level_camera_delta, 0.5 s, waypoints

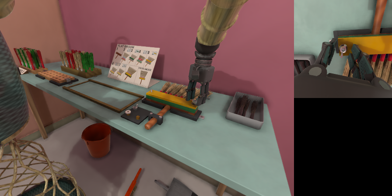R 223 269 540, 0 100 0, -60 0 80, 44. Base. Camera 355, 1 45 89, 100 -2 0

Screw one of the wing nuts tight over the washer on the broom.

R500500500500500500456 B500500500
